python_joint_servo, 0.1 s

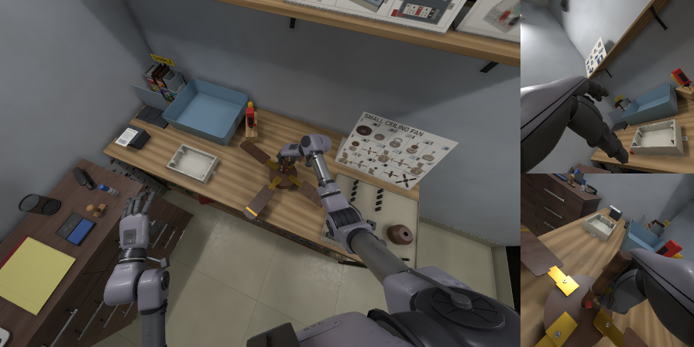R joints 24 12 72 46 -78 -53, 561 -259 136, -6 11 -99, 65 76 4, 11, tips 15 33 124, 21 57 125, 5 61 125, -11 54 122, -30 55 110. L joints -25 17 131 12 -23 4, 448 280 328, 70 -12 -71, -70 12 -71, 96, tips 15 12 123, 26 -105 124, 5 -106 125, -16 -106 122, -40 -102 103. Torso joints 625. Base. Head -18 66. Camera 217 -18 915, 39 -13 -91, -31 -95 0
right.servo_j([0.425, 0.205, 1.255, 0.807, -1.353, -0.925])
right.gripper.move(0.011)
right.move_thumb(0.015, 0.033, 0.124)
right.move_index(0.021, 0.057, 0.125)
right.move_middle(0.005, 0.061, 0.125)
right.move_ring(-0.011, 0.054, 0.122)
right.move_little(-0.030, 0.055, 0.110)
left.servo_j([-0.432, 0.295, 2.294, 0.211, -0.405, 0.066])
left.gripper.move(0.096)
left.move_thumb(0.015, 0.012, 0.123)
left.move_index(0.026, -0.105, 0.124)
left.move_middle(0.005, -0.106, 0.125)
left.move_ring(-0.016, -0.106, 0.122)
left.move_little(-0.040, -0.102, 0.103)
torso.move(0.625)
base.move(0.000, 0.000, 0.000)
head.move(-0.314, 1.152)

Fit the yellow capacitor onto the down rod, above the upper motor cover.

right.servo_j([0.431, 0.203, 1.231, 0.808, -1.340, -0.939])
right.gripper.move(0.000)
right.move_thumb(0.016, 0.042, 0.121)
right.move_index(0.021, 0.053, 0.124)
right.move_middle(0.005, 0.055, 0.123)
right.move_ring(-0.012, 0.054, 0.122)
right.move_little(-0.030, 0.056, 0.110)
head.move(-0.312, 1.152)
